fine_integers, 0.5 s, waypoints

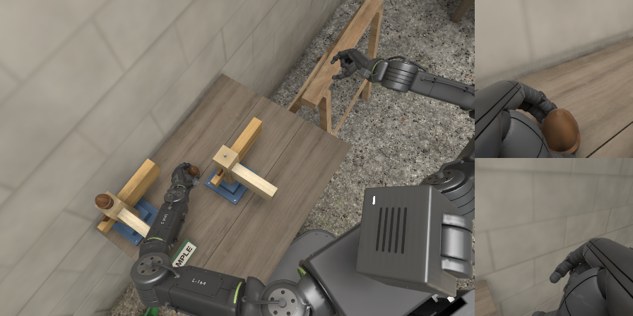R 522 -290 320, 42 49 -77, 85 -51 14, 23, tips 12 15 104, 13 64 105, 6 37 62, -8 33 55, -18 33 50. L 585 220 28, 10 -58 -81, -98 -18 0, 34, tips 12 -14 105, 20 -62 105, 5 -61 105, -8 -34 48, -18 -34 43. Base. Camera 142 232 1147, 33 -15 -93, -53 -85 -6
52222,-28974,32010,-23686,-14213,-9509,2296,1239,1482,10449,1294,6394,10508,556,3682,6192,-812,3331,5486,-1819,3287,4990,58503,22005,2816,20355,-17029,6644,3439,1243,-1428,10454,1988,-6192,10516,516,-6062,10497,-811,-3395,4833,-1786,-3388,4347,0,0,0

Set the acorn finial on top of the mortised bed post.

52234,-28982,32005,-23687,-14214,-9511,2301,1226,1486,10451,1296,6396,10506,557,3683,6201,-813,3333,5487,-1794,3288,4942,58746,20277,11956,21341,-16151,6809,1949,1444,-3292,10050,1887,-5245,10320,518,-5267,10298,-859,-3524,4704,-1754,-3388,4337,0,-2,1
